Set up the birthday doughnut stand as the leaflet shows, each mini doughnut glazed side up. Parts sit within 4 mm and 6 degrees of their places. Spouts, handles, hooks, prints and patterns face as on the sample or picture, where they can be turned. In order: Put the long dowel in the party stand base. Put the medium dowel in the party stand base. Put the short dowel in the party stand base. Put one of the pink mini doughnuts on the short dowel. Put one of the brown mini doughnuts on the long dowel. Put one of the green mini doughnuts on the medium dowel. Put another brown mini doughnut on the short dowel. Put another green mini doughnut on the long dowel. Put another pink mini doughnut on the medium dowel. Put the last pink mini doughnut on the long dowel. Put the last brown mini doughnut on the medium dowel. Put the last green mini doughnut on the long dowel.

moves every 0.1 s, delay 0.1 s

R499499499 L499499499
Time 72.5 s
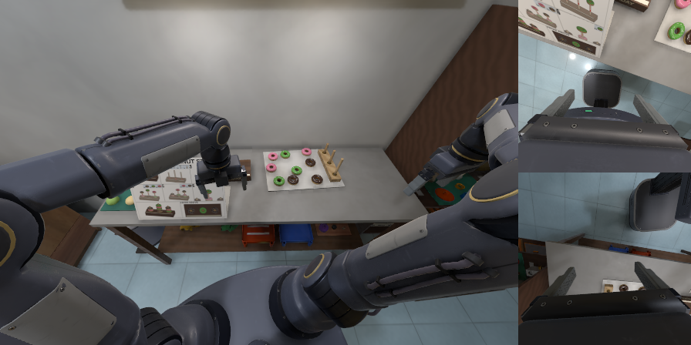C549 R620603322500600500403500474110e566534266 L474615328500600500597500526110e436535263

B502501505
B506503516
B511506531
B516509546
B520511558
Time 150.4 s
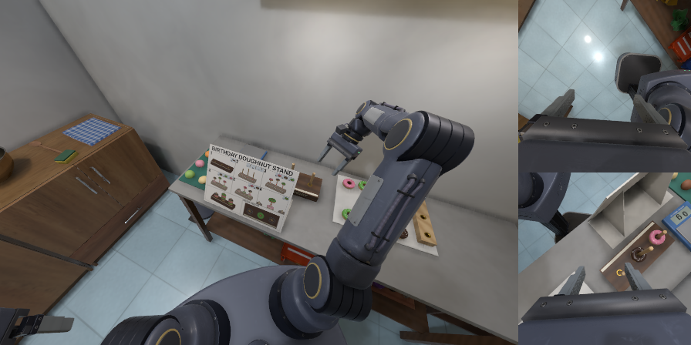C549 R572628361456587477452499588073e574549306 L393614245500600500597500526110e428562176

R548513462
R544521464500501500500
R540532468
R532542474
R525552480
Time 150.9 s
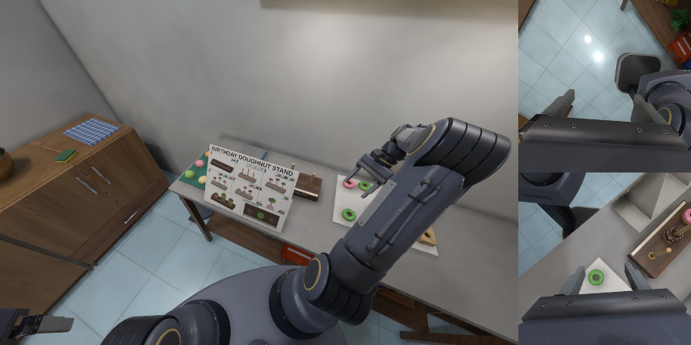C549 R595642343455586477454499589073e581551303 L393614245500600500597500526110e428562176

R516555487500500499500
R509551493
R503542497
R500528499
R500517500
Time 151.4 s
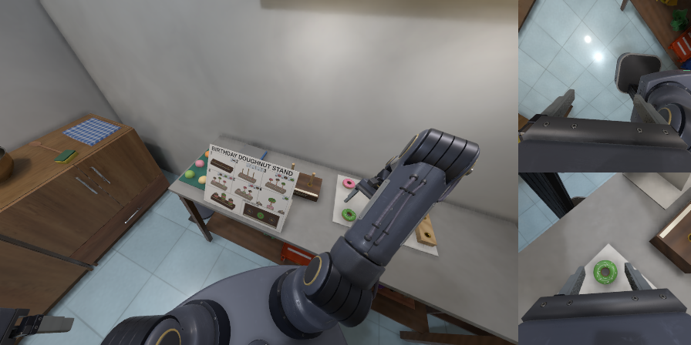C549 R600668339455586477454500589073e588562311 L392614245500600500597500526110e428562175

R500507500
hold
hold
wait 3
R499499500
hold
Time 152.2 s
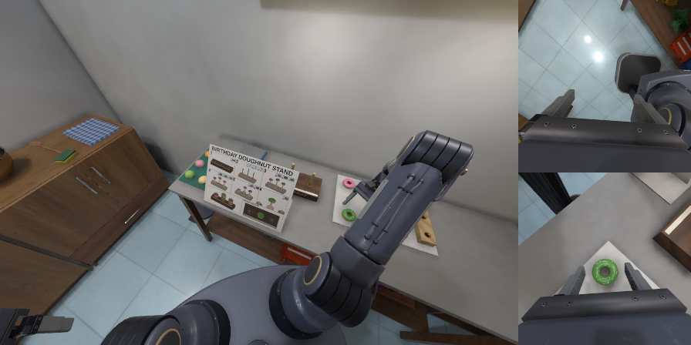C549 R600669339456587477454500589073e588563312 L392614245500600500597500526110e428562175

hold
R500500500
hold
R500502499
R500508499
R500514499
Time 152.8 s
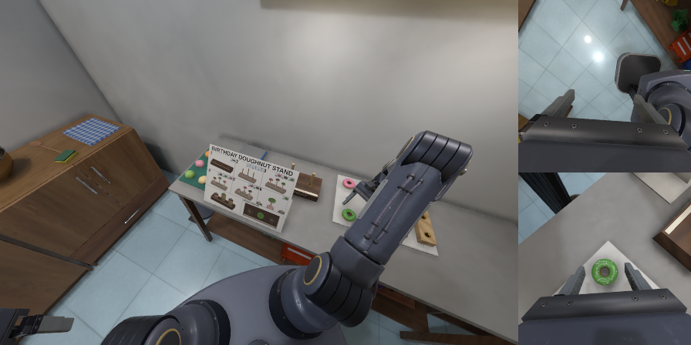C549 R600671339456587477454500589073e589564313 L393614245500600500597500526110e428562176

R501518500
R501518500
R500513500
R499506500
hold
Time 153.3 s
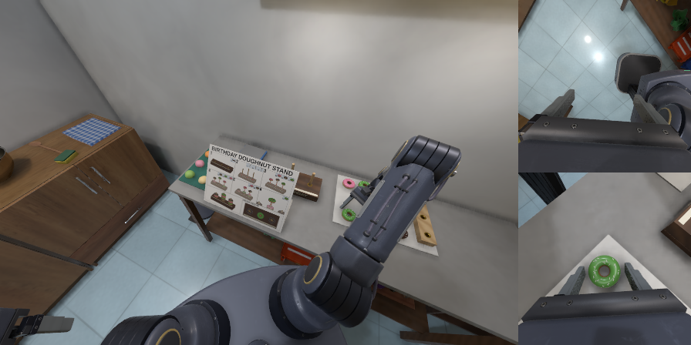C549 R600678339456587477454500589073e590568316 L392614245500600500597500526110e428562175

R500500499
R500500499500500500479
hold
hold
hold
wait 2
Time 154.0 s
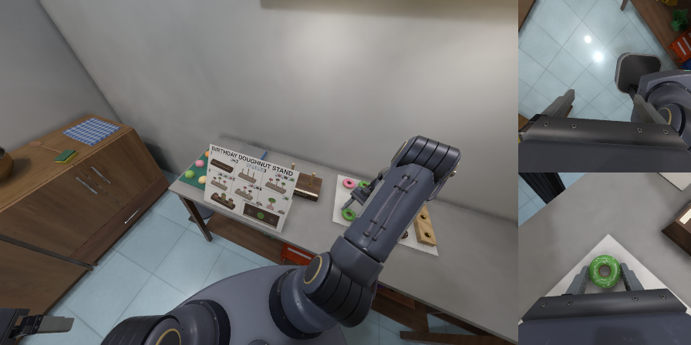C549 R600679339456587477454500589056e591568316 L392614245500600500597500526110e428562175

hold
hold
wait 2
R500493499
R499486499
R499475500500501500500
